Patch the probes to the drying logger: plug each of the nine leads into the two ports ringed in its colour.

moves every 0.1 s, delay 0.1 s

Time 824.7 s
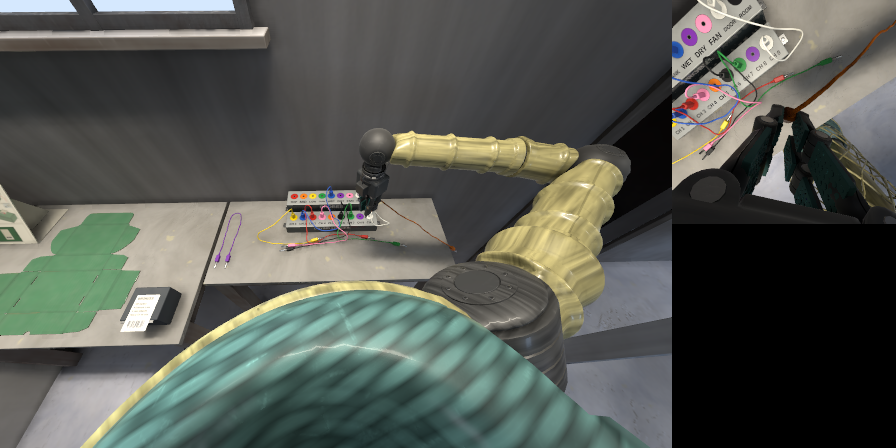C554 R523645366504600503564500424013e643588346 E470554

R449509488503490497500
R451509486503490497500e443529537
R450510485504489497500e441510538
R449511484505489497500e439497538
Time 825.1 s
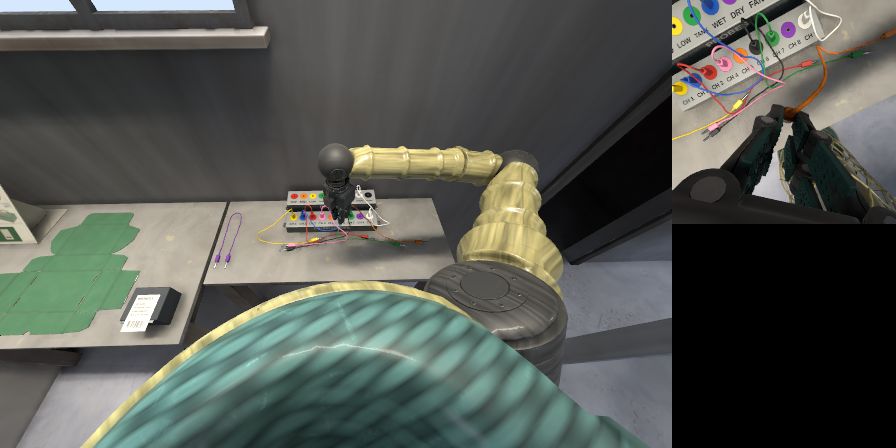C554 R501649360509599510576500435013e618606365 E470554

R450512483505489497500e438488536
R452512482504488497500e436484532
R452514484504487497500e433479529
R453517490505487498500e436474524
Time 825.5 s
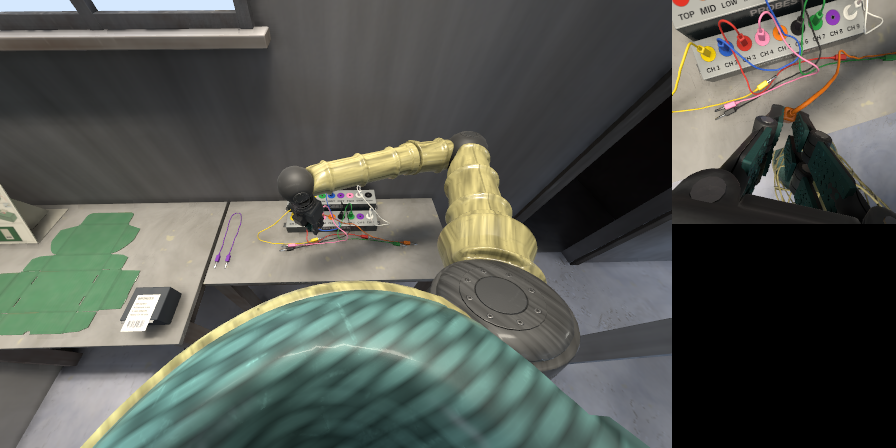C554 R479654353512598519586499449013e590602381 E470554

R465520506506487498500e458481515
R483520522505488499500
R510516531505488499500
R532511535505488499500
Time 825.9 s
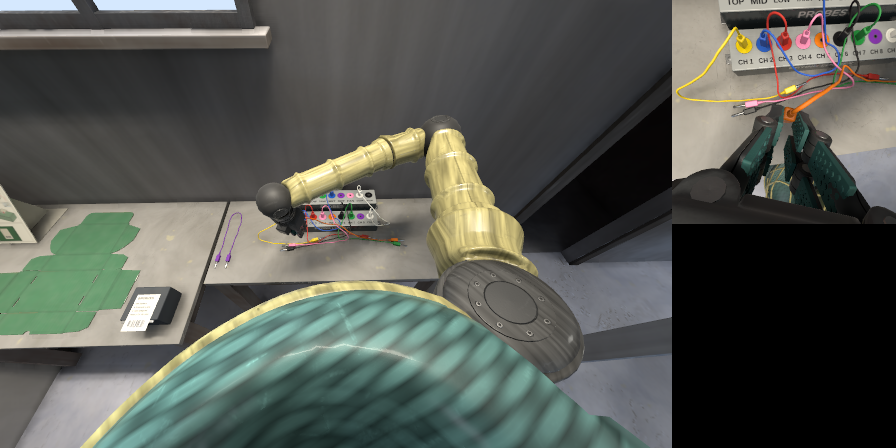C554 R468663358511595529594499466013e572595388 E470554

R541509534505489499500e557494484
R541509533506489499500e558495481
R539510535506489499500e554493479
R536512538506489499500e550493478
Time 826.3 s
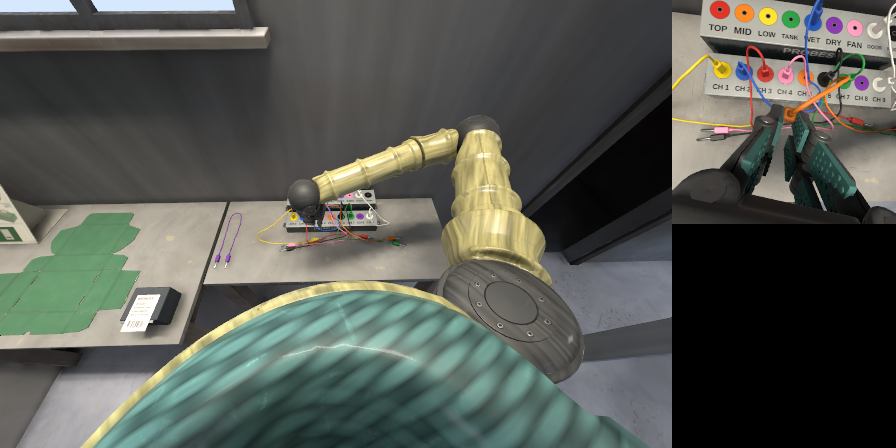C554 R484668373506592538599500483013e592592382 E470554

R527518540506489500500e537496481
R518524540506489500500e526502485
R509527531504492500500
R504527518502495500500
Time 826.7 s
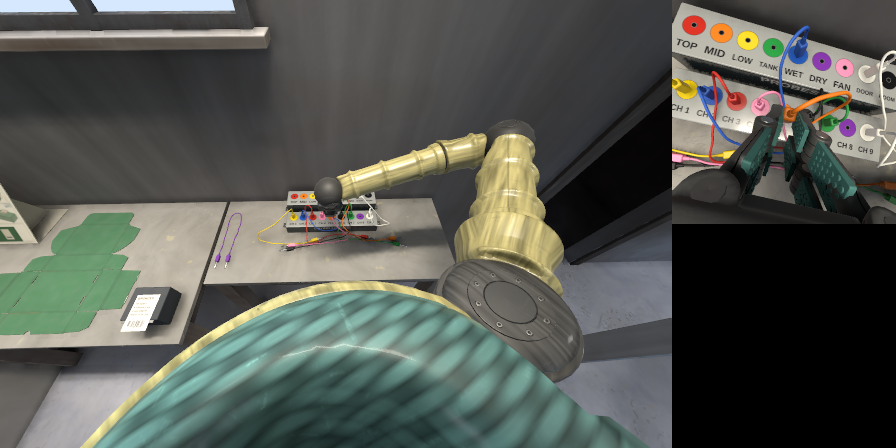C554 R495677390500589545600500499013e609590374 E470554

R501518507
hold
R499500499501500500500
hold
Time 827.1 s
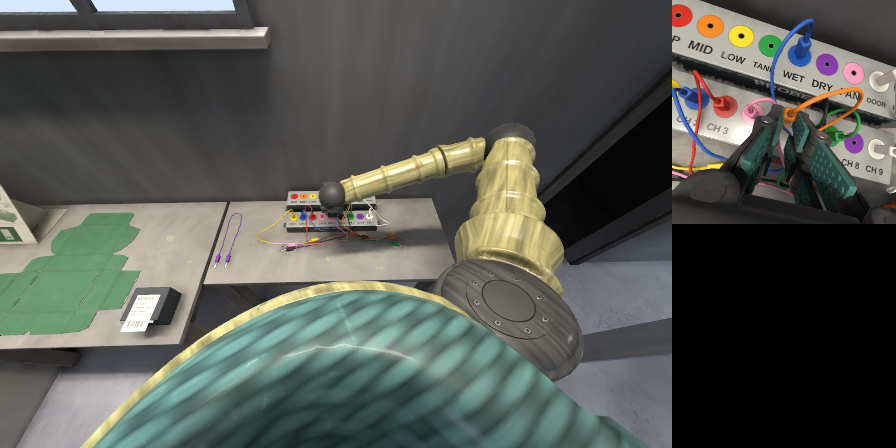C554 R496683393499588547600500503013e610592373 E470554

hold
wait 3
R499499500
hold
hold
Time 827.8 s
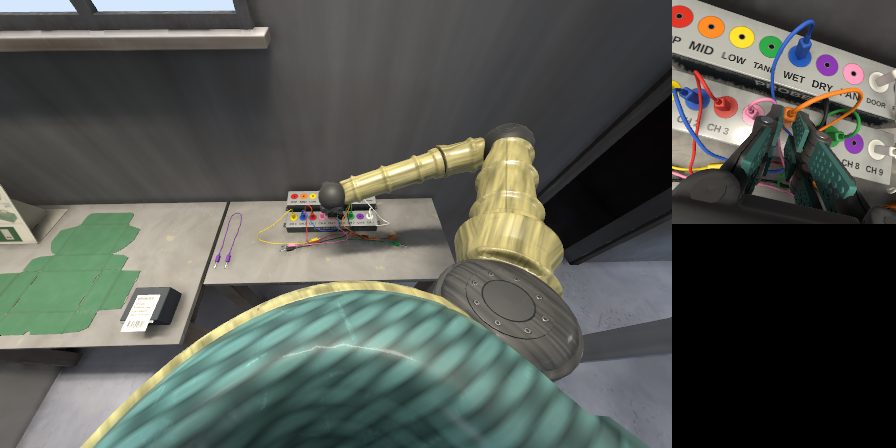C554 R495683393499588547600500503013e610592373 E470554

hold
R505499501499500499500
R510500502499500498500
R508506501499500498500
R503512500
